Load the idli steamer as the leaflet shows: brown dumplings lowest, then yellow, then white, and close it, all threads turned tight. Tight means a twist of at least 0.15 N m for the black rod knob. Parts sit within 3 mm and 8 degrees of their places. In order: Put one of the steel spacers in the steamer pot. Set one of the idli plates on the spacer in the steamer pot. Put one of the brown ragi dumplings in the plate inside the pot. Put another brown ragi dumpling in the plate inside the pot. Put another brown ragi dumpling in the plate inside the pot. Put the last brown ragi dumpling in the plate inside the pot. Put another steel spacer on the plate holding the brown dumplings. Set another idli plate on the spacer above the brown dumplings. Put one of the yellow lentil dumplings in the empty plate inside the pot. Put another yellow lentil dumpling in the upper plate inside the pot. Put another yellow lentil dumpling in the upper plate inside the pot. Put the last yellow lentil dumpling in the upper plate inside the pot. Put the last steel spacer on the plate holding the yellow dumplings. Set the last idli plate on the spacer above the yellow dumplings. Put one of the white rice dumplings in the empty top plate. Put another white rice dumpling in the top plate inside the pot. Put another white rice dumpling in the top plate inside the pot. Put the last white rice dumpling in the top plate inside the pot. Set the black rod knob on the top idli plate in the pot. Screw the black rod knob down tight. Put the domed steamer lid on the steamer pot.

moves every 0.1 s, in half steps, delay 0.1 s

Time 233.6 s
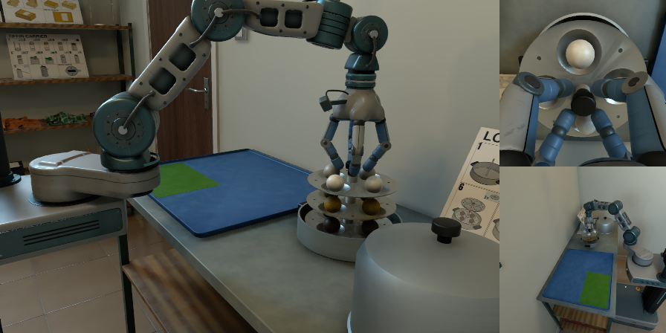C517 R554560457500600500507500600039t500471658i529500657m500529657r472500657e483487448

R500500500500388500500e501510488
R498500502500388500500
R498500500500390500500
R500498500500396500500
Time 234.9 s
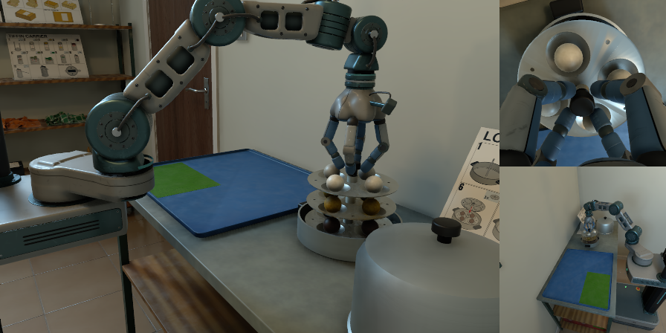C517 R554560457500600499409500541031t500476658i526500657m500526657r475500658e483489445

Rt500501500i496500501m500496501r500500499
Ri496500500m500496500r500500499
Rt500502499i499500500m500499500r502500499
Rt500509496i493500496m500493496r511500496
Rt500513494i487500493m500486493r517500493
Rt500513494i486500493m500485493r517500493
R498500500500526500500
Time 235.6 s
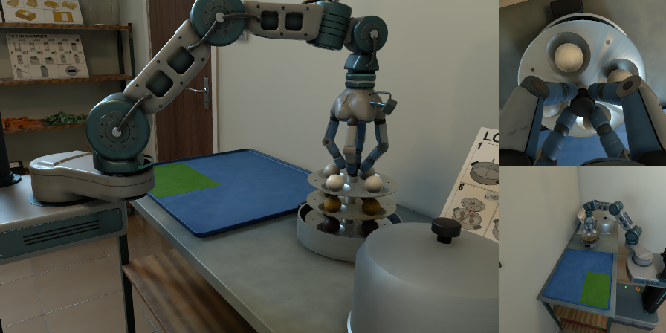C517 R554560457500600499409500541026t500478658i522500657m500523657r477500657e484489445

R498500500500568500500i486500493m500485493
R498500500500600500500t500513494i485500492m500484492r517500492
R500500500500610500500t500514494i483500492m500482491r519500491
R500500500500612500500t500516493i481500491m500480490r521500490
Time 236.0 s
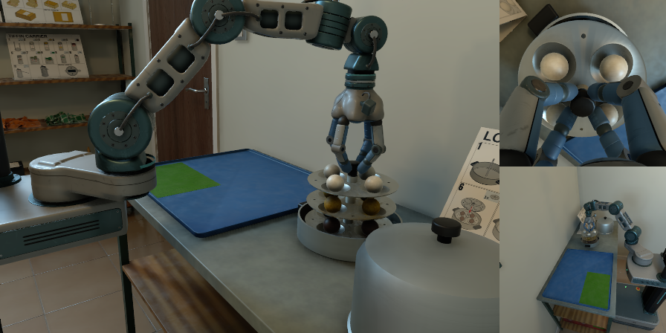C517 R554560457500600500441500581025t500478657i522500657m500523657r477500657e483488446

R500500500500612500500i481500490e502498504
R500500500500612500500
R500500500500612500500
R500500500500614502500
